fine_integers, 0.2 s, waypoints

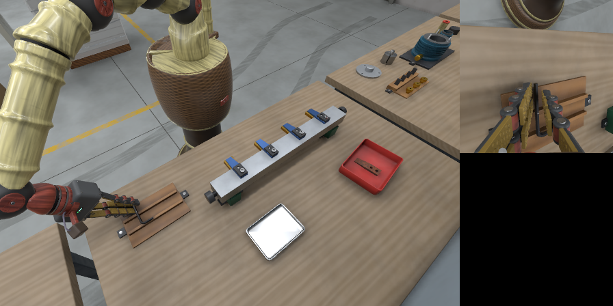R 316 -621 910, 15 49 -86, 27 82 51, 16. Base. Camera 720 -649 1501, -37 48 -80, 81 59 -3
31625,-62097,91021,4596,29224,7993,1626,0,0,0

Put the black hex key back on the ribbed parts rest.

31551,-62286,91336,4590,29225,7980,1700,-5,-6,0
